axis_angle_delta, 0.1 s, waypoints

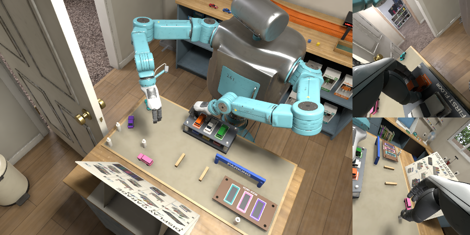R 542 -169 1051, 0 0 -100, 62 78 0, 34, tips 15 22 124, 21 71 125, 4 72 125. L 377 -46 952, 1 0 -100, -9 100 0, 30, tips 15 -23 125, 21 -69 125, 4 -68 124. Base. Camera 1009 279 1910, -48 -35 -81, -62 79 2

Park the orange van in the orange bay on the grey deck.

right position: 0.0 0.0 0.0; rotation: 0.13 -0.27 0.95 0.7; gripper: 3.4; thumb: 0.0 0.0 0.0; index: 0.0 0.0 0.0; middle: 0.0 0.1 0.0
left position: 0.0 0.0 0.2; rotation: 0.50 0.77 0.40 0.6; gripper: 3.6; thumb: 0.0 0.1 0.0; index: 0.0 -0.3 0.0; middle: 0.0 -0.4 0.1
base: 0.0 -0.1 0.0
